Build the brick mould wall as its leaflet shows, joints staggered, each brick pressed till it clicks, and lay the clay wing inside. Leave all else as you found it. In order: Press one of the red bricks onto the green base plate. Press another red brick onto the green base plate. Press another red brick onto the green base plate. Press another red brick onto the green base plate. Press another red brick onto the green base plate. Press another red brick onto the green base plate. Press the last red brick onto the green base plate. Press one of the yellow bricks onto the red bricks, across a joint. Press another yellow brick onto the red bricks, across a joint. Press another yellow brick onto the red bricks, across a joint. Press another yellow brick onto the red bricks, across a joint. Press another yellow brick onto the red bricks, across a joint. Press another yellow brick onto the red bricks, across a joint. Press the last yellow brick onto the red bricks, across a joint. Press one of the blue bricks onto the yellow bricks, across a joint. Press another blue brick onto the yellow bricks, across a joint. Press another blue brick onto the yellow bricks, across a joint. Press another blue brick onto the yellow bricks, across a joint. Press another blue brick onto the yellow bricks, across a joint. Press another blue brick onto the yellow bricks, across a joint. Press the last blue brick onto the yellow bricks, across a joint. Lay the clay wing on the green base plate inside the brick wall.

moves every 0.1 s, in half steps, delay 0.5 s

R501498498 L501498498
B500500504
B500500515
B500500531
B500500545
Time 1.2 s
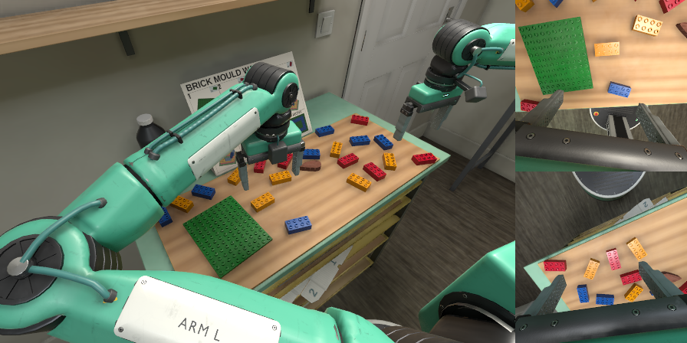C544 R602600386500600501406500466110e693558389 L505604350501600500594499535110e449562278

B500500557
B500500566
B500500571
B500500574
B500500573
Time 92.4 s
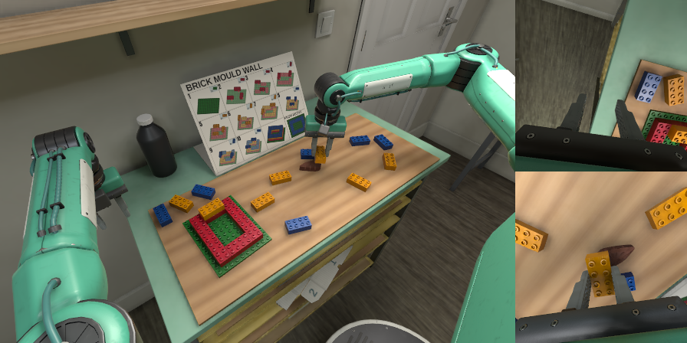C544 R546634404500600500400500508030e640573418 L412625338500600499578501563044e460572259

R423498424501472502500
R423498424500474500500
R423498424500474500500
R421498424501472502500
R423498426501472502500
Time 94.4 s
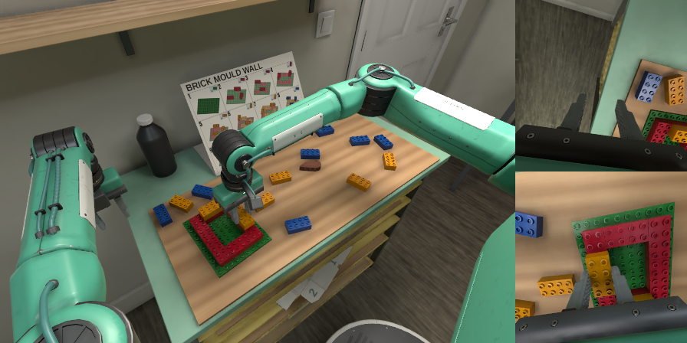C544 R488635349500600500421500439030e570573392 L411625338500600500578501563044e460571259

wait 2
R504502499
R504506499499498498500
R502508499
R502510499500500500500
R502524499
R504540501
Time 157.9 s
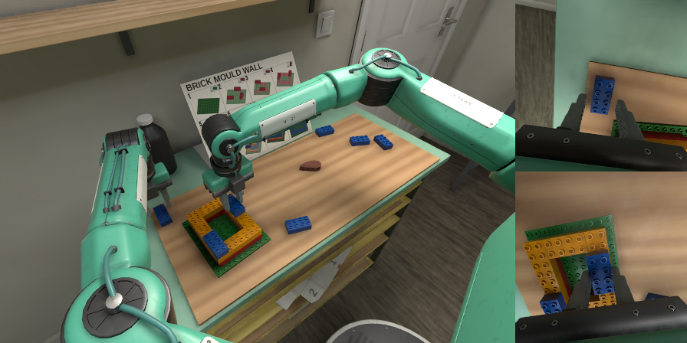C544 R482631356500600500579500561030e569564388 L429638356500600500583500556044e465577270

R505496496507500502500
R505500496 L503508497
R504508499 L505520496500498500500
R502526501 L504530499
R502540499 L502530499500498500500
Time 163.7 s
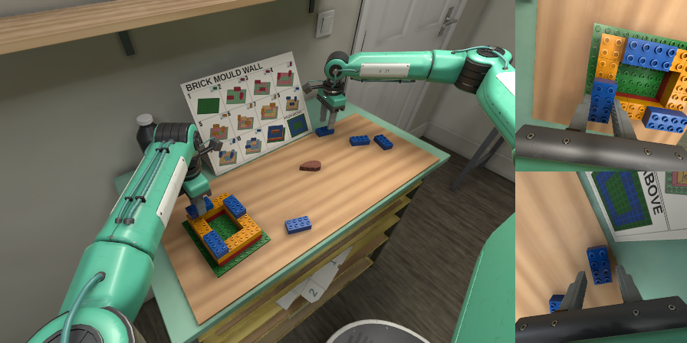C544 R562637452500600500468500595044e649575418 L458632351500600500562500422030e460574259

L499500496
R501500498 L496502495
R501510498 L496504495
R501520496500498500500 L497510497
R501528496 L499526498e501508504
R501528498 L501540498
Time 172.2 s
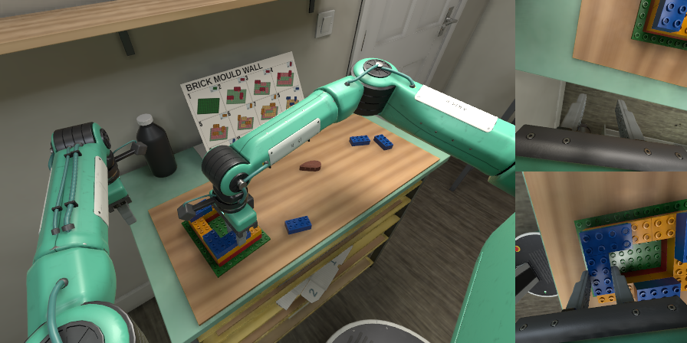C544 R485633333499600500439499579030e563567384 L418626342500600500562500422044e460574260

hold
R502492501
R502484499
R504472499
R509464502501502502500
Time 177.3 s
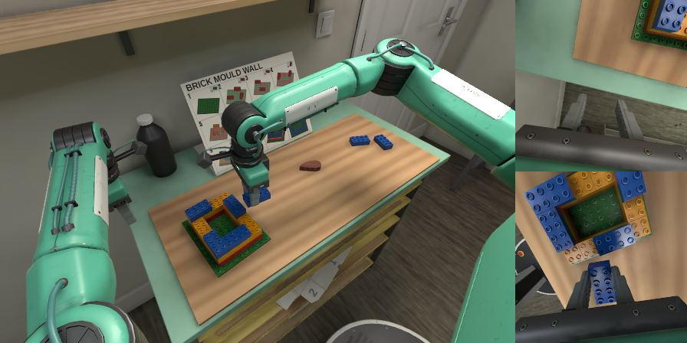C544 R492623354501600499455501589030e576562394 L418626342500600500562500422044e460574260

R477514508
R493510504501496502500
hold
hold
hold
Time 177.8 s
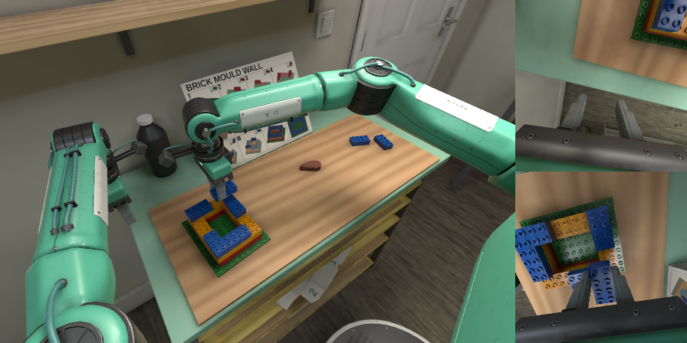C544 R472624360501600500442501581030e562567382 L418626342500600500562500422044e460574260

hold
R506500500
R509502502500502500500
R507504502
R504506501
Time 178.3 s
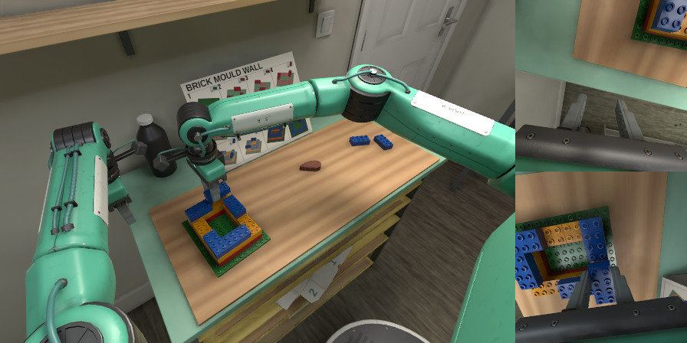C544 R469626361500600500439500579030e560569380 L418626342500600500562500422044e460574260

R504512499
R504518499
R504516499
R503512497
R503510497
R503512497
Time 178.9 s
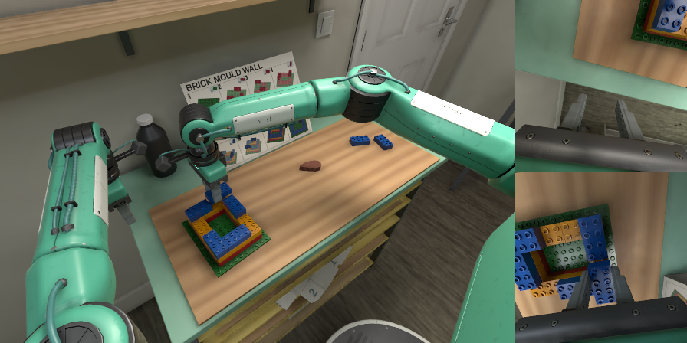C544 R469628361500600500439500580030e560569381 L418626342500600500562500422044e460574260

R502528499499500502500
R502544499497500505500
R502550499
R502544499496500501500
R502524499498500499500
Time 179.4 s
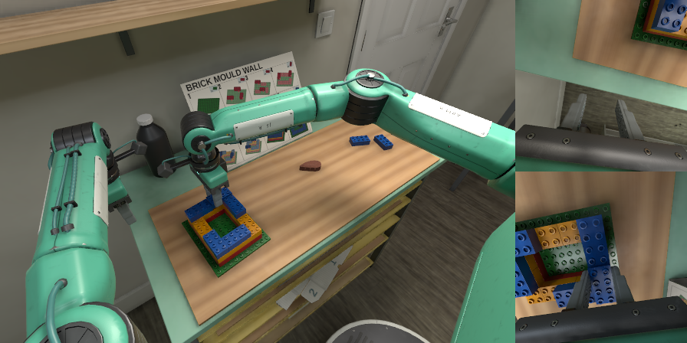C544 R469632361500600500439500579030e560572381 L418626342500600500562500422044e460574260

R504506499501500496500
R504500499
hold
hold
hold
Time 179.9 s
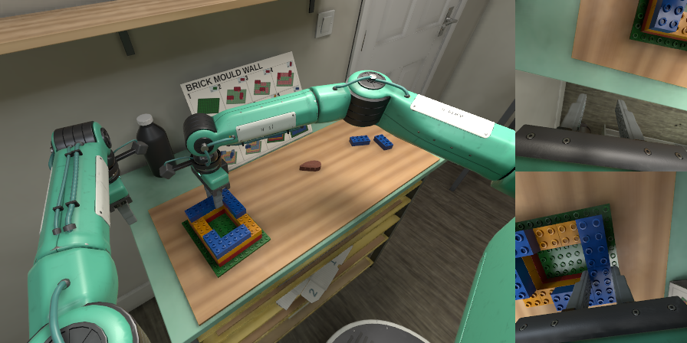C544 R469633361499600499439500579030e560573382 L418625342500600500562500422044e461574260

hold
hold
R504498501501500498514
hold
hold
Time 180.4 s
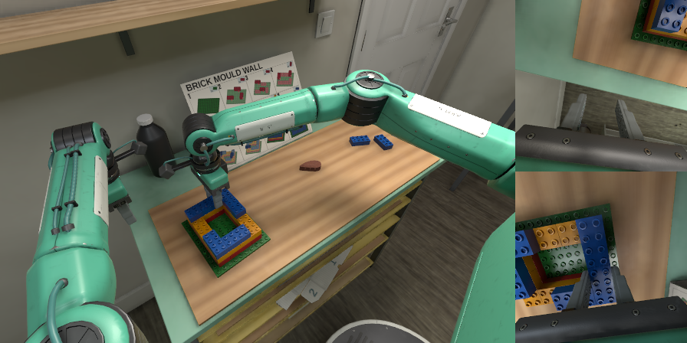C544 R469633360499600499439500580030e560572382 L418625342500600500562500422044e460574260

hold
R504490499
R504480499
R504464501
R507456504e498476494
R522466513500504500500
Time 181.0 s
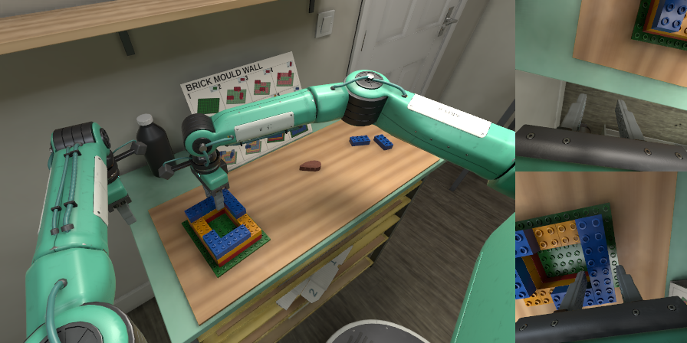C544 R469633361500600500439500580044e560572381 L418626342500600500562500422044e460574260

R542482526500510500500
R570494543500512500500
R588500554500512500500
R598504560500512500500
R600506561499512498500
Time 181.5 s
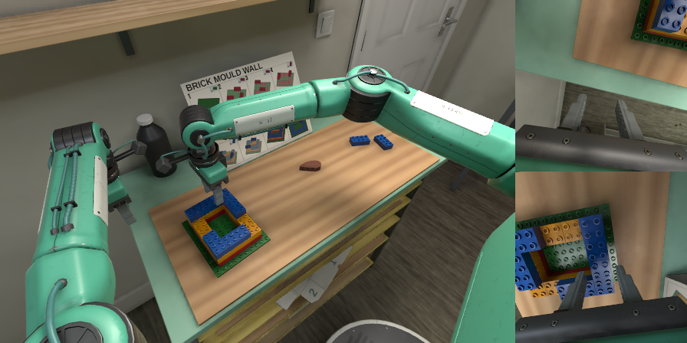C544 R470627361500600500439500580044e561569381 L418625342500600500562500422044e460574260

R600508561499514498500
R600510561499514498500
R600510561500512500500
R600510561500512500500e595504542
R600510561500512500500e595506536
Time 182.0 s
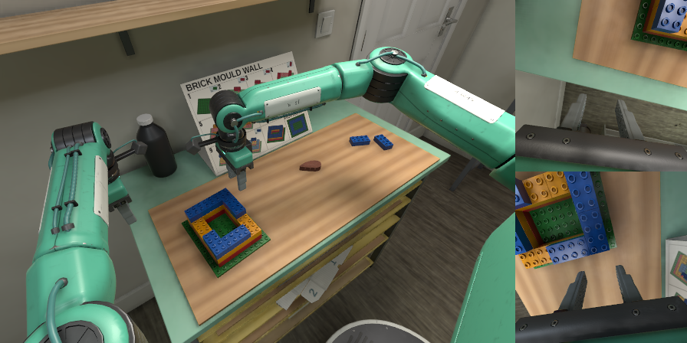C544 R487625372500600500447500585044e577565396 L418625343500600500562500422044e460574260

R600510561499512498500e598508531
R600510561499512498500e598510525
R600510559500512500500e597512519
R600510559500512500500e599514514
R600508559500512500500
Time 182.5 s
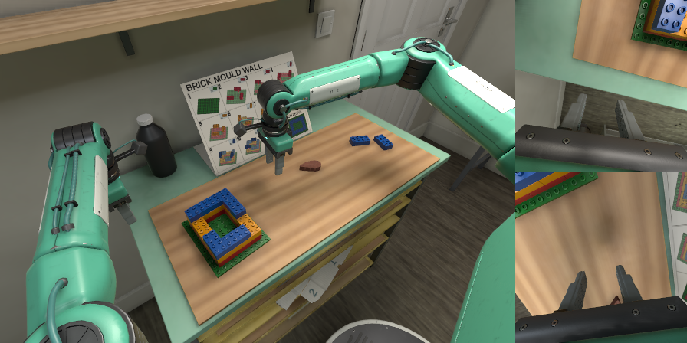C544 R513628388500600500458500591044e603566411 L418625343500600500562500422044e460574260

R600510561499512498500
R598510560499514498500
R598510560500514500500
R598510560500512500500e590516487
R598508560500512500500e583512483
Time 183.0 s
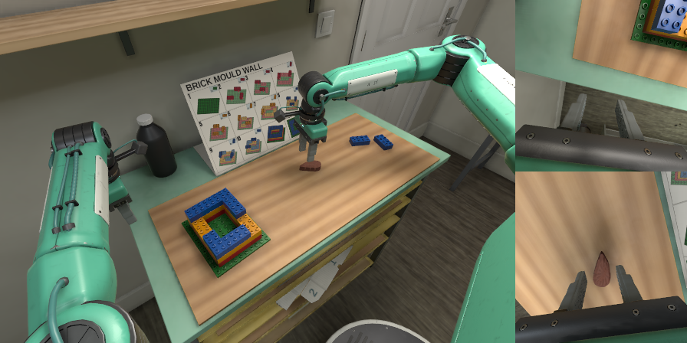C544 R539631405499600500468500595044e631568417 L418625343500600500562500422044e460574260

R595508559502512499500
R590508554502512499500
R577508547499512498500
R552504531499510498500
R527502515502506499500
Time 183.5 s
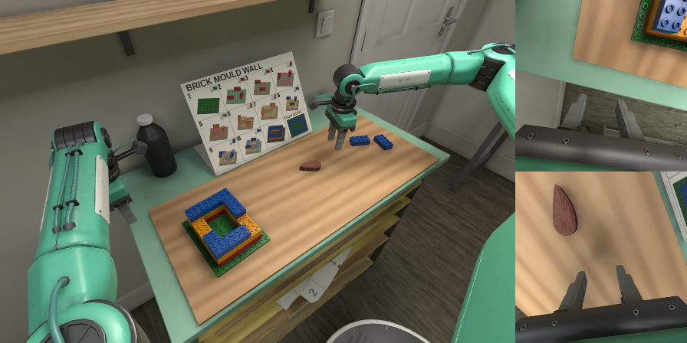C544 R565635421500600500479500598044e657573416 L418625343500600500562500422044e460574260

R509498504502504499500
hold
hold
R499498498
hold
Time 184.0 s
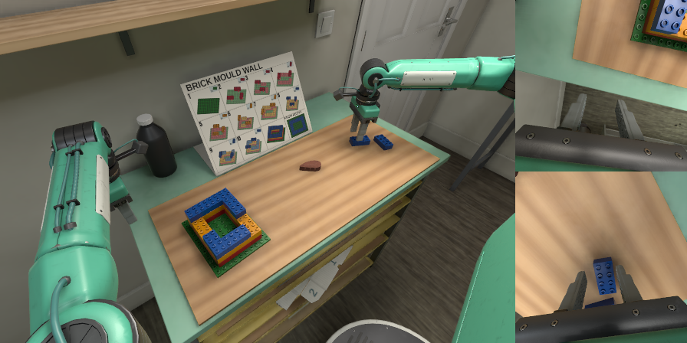C544 R586637434500600499490501599044e675577411 L418625343500600500562500422044e460574260

hold
hold
R499498496
hold
R499496496
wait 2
R499510496500498500500
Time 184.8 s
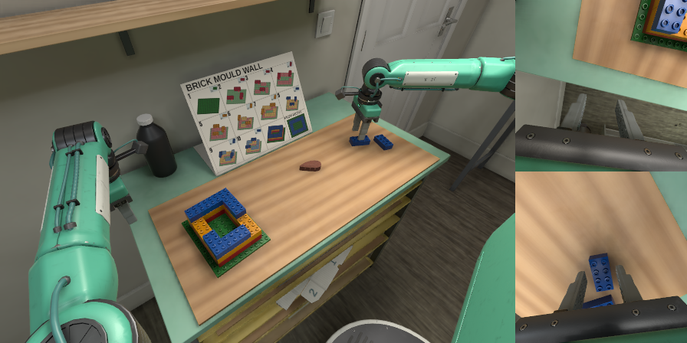C544 R587637435500600500491500600044e676578411 L418625343500600500562500422044e460574260

R499522496
R501530496
R501528498
R501520498
R501508498500500500476
R499502498
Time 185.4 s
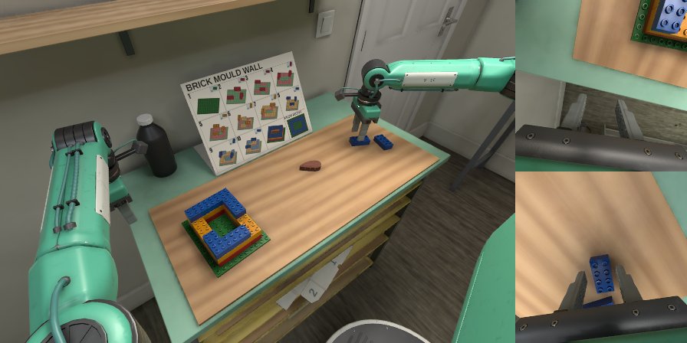C544 R586639435500600500491500600044e676578411 L418625343500600500562500422044e460574260

R499500498
hold
hold
R499496496
R496490495500502500500
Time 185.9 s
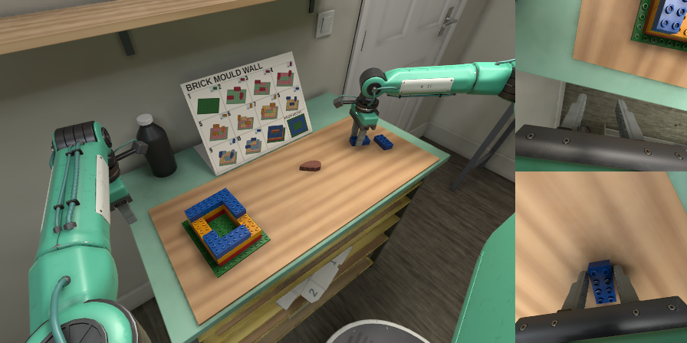C544 R586644435500600500491500600031e676579411 L418625343500600500562500422044e460574260

R484480481500508500500
R468470467500516500500
R446466449502520499500e452474515
R429464433500522500500
R423464424500522500500
R421466424500522500500
R420468423500522500500
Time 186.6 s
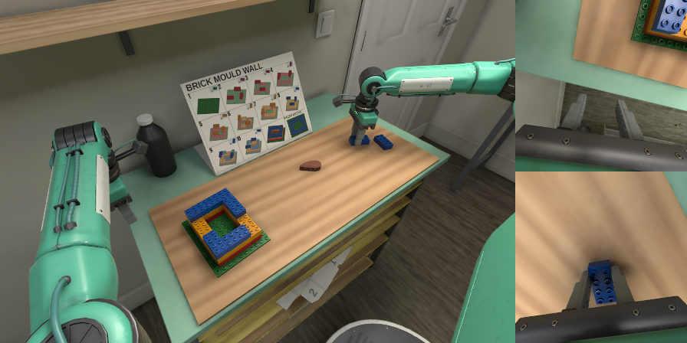C544 R585643434500600499493501600030e675579412 L418625343500600500562500422044e461574260

R421466424500522500500
R421466424500522500500e407466507
R420466423500522500500
R420470423498522501500
R421476424499522502500
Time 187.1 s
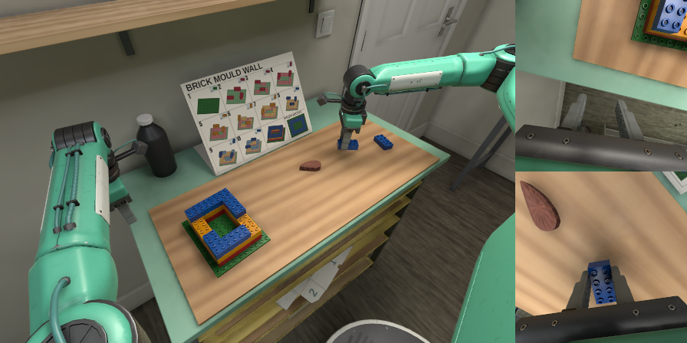C544 R567634418500600500512500599030e660573416 L418625343500600500562500422044e461574260

R421484426500522500500e404478489
R421492424500522500500e398478483
R420496423500522500500
R421498424501522502500
R421498424501522502500
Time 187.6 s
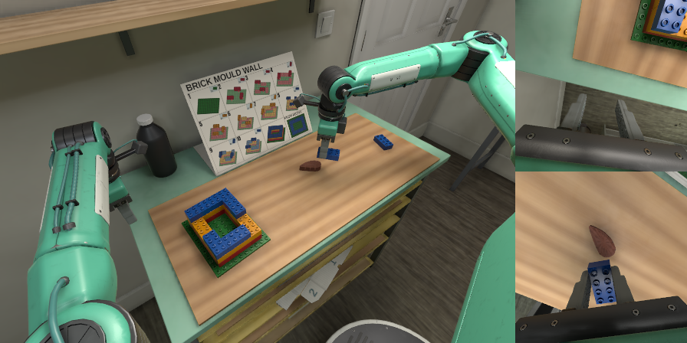C544 R544625396500600500534500594030e632564417 L418625343500600500562500422044e460574260

R421498426500522500500
R421500426500522500500
R421500424501522502500e406492452
R421498424501522502500
R424496428501522502500
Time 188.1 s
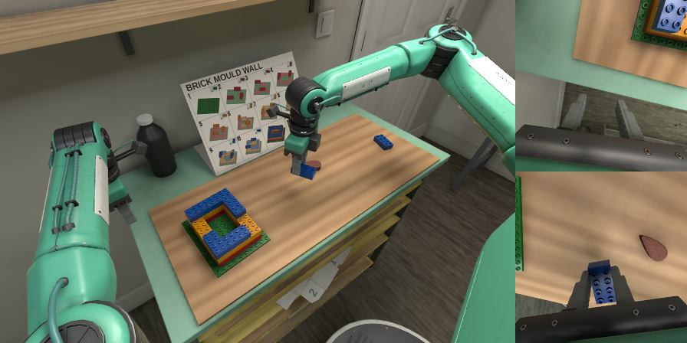C544 R525624378500600500551500586030e611560412 L418626343500600500562500422044e460574260

R431498432500522500500
R440500440500522500500
R460504459501518502500
R480508479499512502500
R496508495499506502500
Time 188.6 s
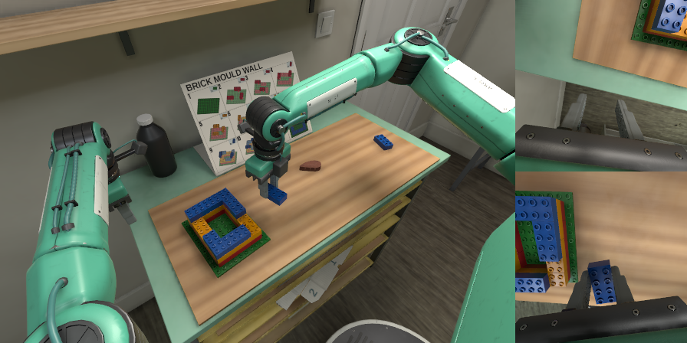C544 R501624357500600500568499573030e581558397 L418625342500600500562500422044e460574260

R502504499
hold
R502500499
hold
hold
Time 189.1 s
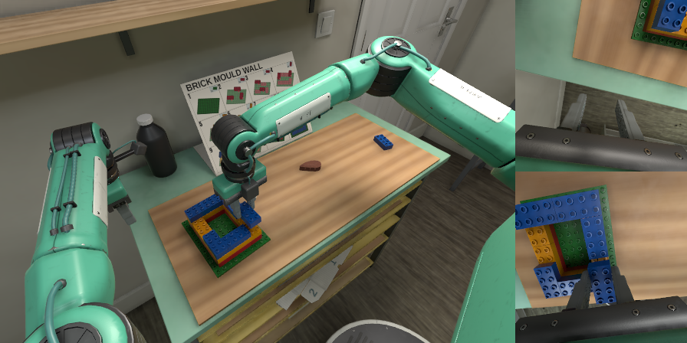C544 R490625346500600500579500562030e571559389 L418626342500600500562500422044e460574260

hold
hold
R504498501
R507498502
hold
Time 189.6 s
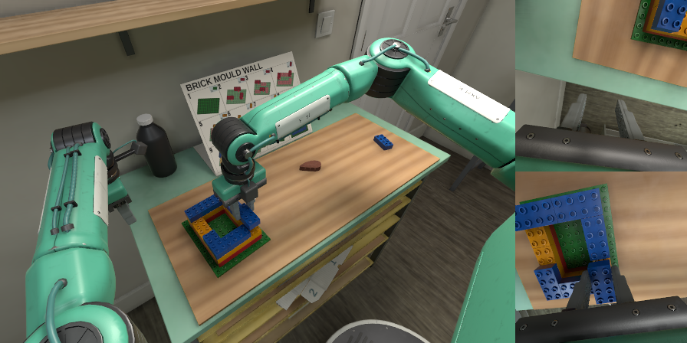C544 R489626346500600500579500561030e571559389 L418626342500600500562500422044e460574260

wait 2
R504502499
R506508498502502501500
R506514498
R504518499
R502516499
R500512500
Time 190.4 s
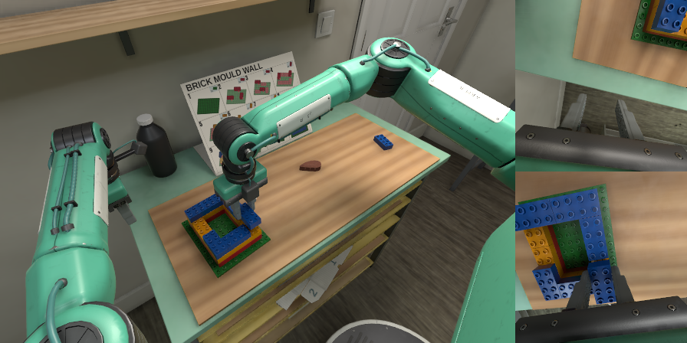C544 R490626346500600500579500561030e571559390 L418626342500600500562500422044e460574260

R500510500
R500512500
R502524501502500501500
R502538501503500503500
R502542501505500503500
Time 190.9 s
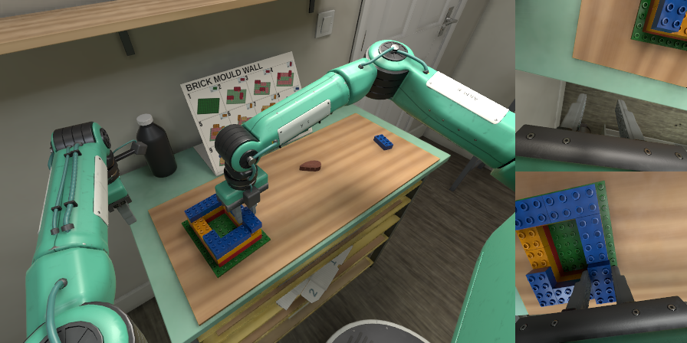C544 R490630346499600501580500560030e571560390 L418626342500600500562500422044e460574260

hold
R502520501500500500500
R504502501497500497500
R504500499
R504498499
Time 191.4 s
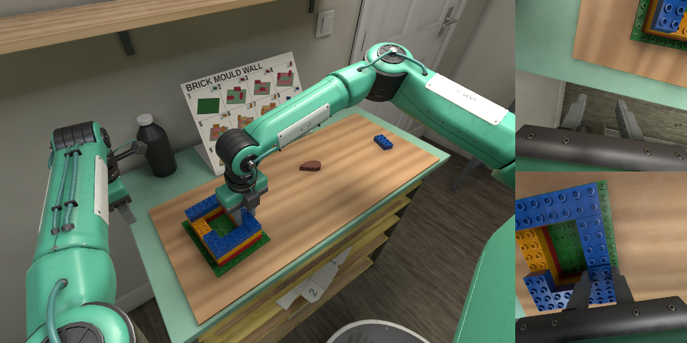C544 R490633346498600502579501561030e570562390 L418625342500600500562500422044e460573260

hold
hold
R506498498497500497514
hold
hold
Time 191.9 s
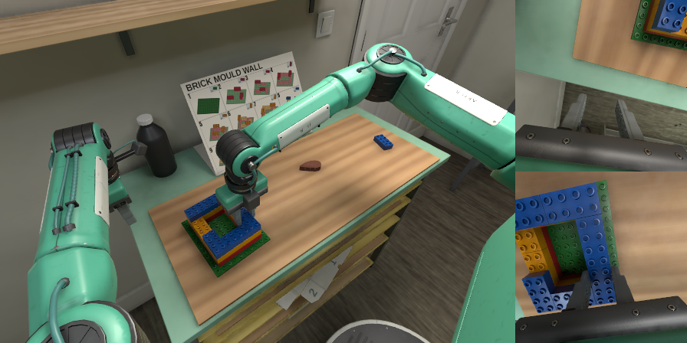C544 R490633346498600502579500561030e571562390 L418626343500600500562500422044e460574260

R502496499
R502490499
R504480499
R504468501
R507462504
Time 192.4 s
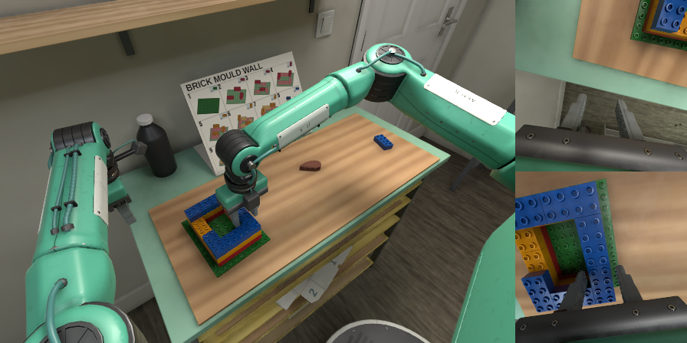C544 R490633346499600501580500561044e571562390 L418625342500600500562500422044e460574260

R521470515500504500500
R540484526500506500500
R564494544500506500500e557486540
R583498558500506500500e575492552
R592498564500508500500e588496556
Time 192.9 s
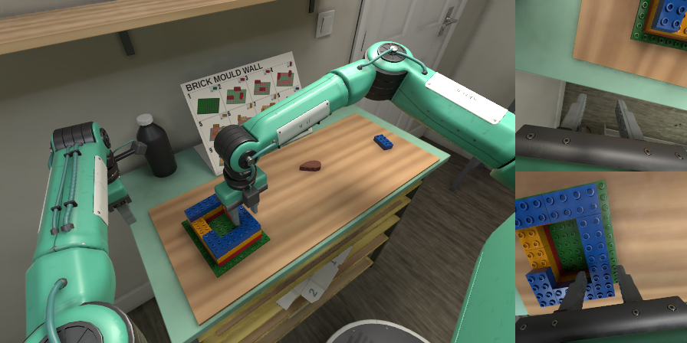C544 R490628346500600500579500561044e571560390 L418625342500600500562500422044e460574260

R595498565500508500500e592500553
R595498565500508500500e594502548
R593498565499508498500e597504543
R593500565499508498500e600510539
R595498565500506500500e602512532
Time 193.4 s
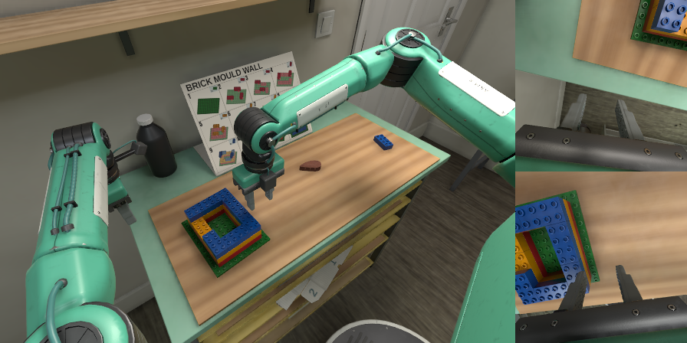C544 R502625355499600501582500557044e583556398 L418626342500600500562500422044e460574260

R595498565500506500500e607512526
R595498565499508498500e607512520
R593500565499508498500
R593502565499508498500
R593506565502506499500
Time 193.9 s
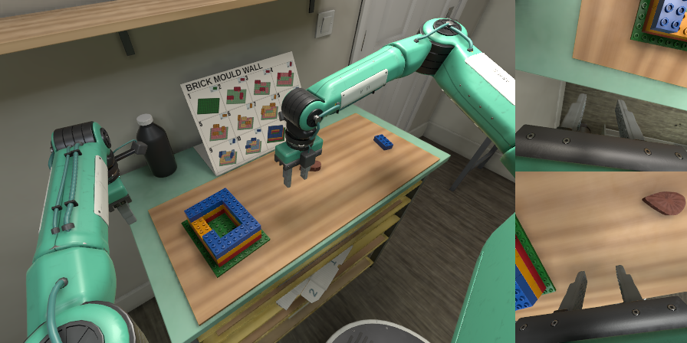C544 R526625372499600500586500551044e610556411 L418625342500600500562500422044e460574260

R592510564502506499500
R592514564500508500500e601528490
R592516564499508498500
R592516564499508498500
R591516564502508499500
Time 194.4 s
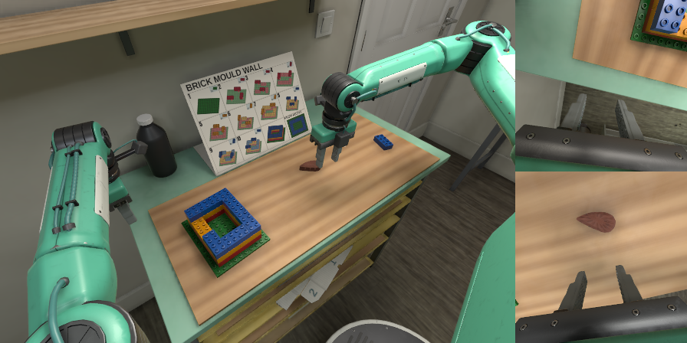C544 R551626389499600500589501545044e639561416 L418625343500600500562500422044e460574260

R593516565502508499500
R592516564500506500500
R591516564500506500500
R590516562501508498500
R583514558501508498500
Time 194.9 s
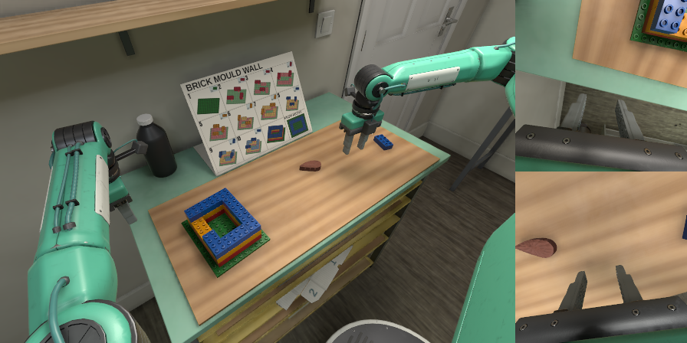C544 R575630407500600500592500539044e668569413 L418625343500600500562500422044e460574260

R572512549500508500500
R548508532
R526504518502504499500
R510500506
hold
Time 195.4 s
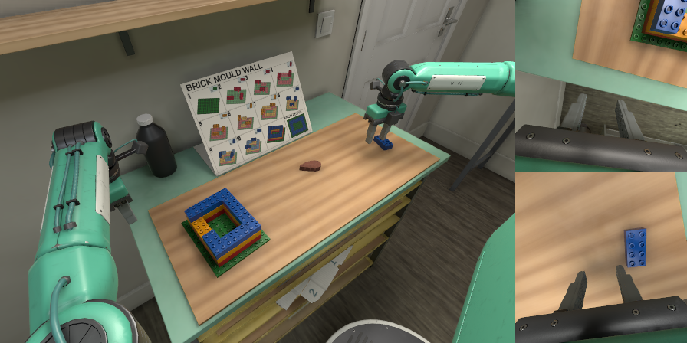C544 R599635424500600500594500533044e690580404 L418625343500600500562500422044e460574260

hold
hold
hold
hold
R495496495
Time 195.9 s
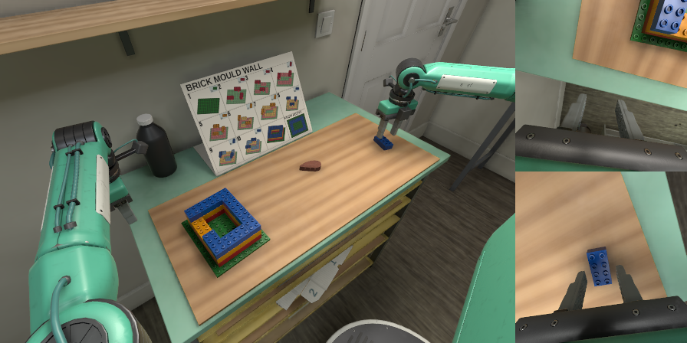C544 R611637433500600500596500528044e697584399 L418625343500600500562500422044e460574260

hold
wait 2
R501510496
R501522496
R501530498
R501530498
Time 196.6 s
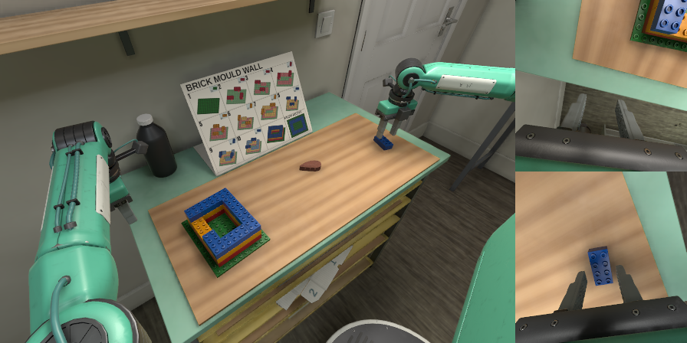C544 R610637432500600500596500528044e697584399 L418625343500600500562500422044e460574260

R501520498
R499508498500500500476
R499502498
hold
hold
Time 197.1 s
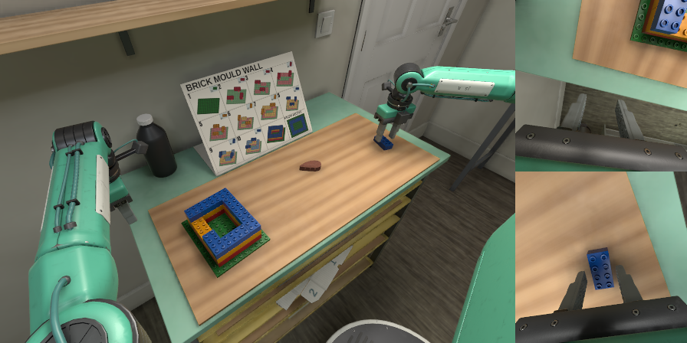C544 R610642432500600500596500528044e697584399 L418625343500600500562500422044e460574260

hold
hold
R499496496
R494490493500498500500
R484484486
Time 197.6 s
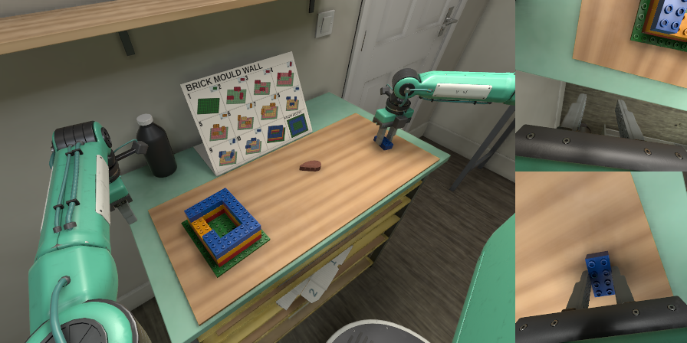C544 R610644432500600500596500528030e697584399 L418625343500600500562500422044e460574260

R459480472500496500500
R434480458500494500500e448470531
R417480446500492500500
R407480441500494500500
R406482437500494500500
R403482436500494500500
R403480436501494502500e401462534
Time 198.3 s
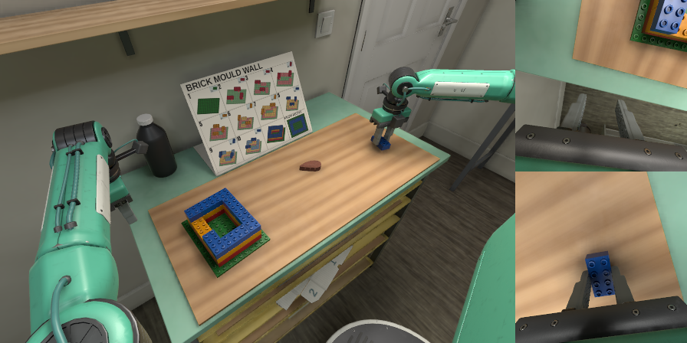C544 R602641427500600500595500531030e691582403 L418625343500600500562500422044e461574260

R404482438500494500500e394460530
R404482438500494500500e392462524
R404482438498494501500e386470517
R404482438499492502500e389472510
R404482438501492502500
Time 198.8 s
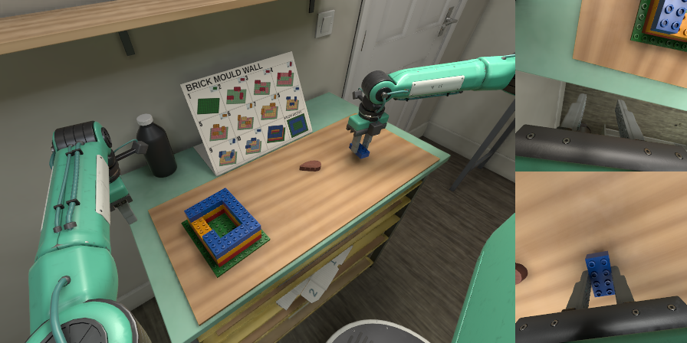C544 R579637413500600500593500536030e674574411 L418625343500600500562500422044e460574260

R404482439501494502500
R404482439500494500500
R404482439500494500500e386480484
R406482439501494502500e388482477
R406482439501494502500e392486472
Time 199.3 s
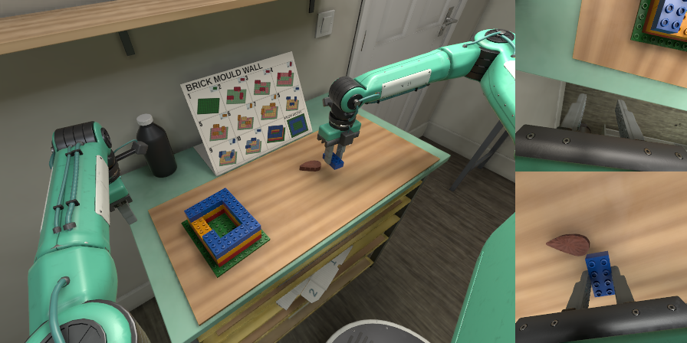C544 R554633397500600500591500542030e646565416 L418626343500600500562500422044e460574260

R404482438501494502500
R404482438500494500500
R404482439501492502500
R407482441501492502500
R407482441501494502500
